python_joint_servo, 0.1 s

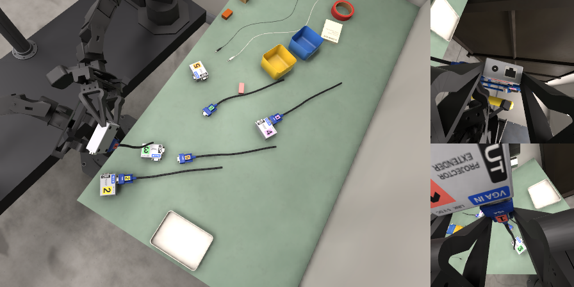R joints 58 4 94 -55 40 -91, 424 -82 318, 82 33 -47, 18 -92 -34, 30. L joints 63 20 65 -46 32 -55, 421 -58 393, 74 -61 -28, 6 -36 93, 49. Camera 732 -132 992, -16 30 -94, 78 63 7
right.servo_j([1.019, 0.068, 1.641, -0.960, 0.694, -1.583])
right.gripper.move(0.030)
left.servo_j([1.093, 0.341, 1.136, -0.810, 0.555, -0.959])
left.gripper.move(0.049)

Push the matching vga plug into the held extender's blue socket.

right.gripper.move(0.044)
left.servo_j([1.093, 0.341, 1.133, -0.810, 0.555, -0.953])
left.gripper.move(0.039)
